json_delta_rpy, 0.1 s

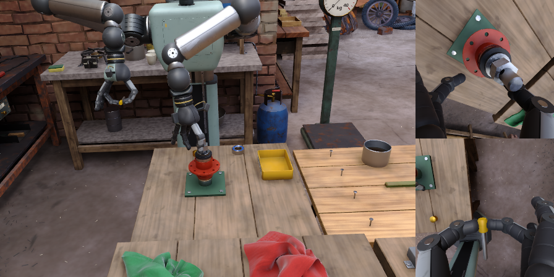R 437 -245 1040, 28 0 -96, -1 -100 -1, 8, tips 0 -16 129, 23 78 145, 0 9 130, -23 78 145. L 580 16 932, 21 15 -97, 79 56 26, 58, tips 0 38 144, 23 -101 130, 0 -38 147, -23 -102 129. Base. Camera 1661 85 1544, -88 -2 -47, 1 100 -5

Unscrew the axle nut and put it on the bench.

{"right": {"position": {"x": -0.4, "y": 0.3, "z": 0.2}, "grip": 0.00}, "left": {"position": {"x": 1.6, "y": 7.4, "z": 4.0}, "rotation": {"roll": -2.2, "pitch": 3.3, "yaw": 0.1}, "grip": 0.51}}
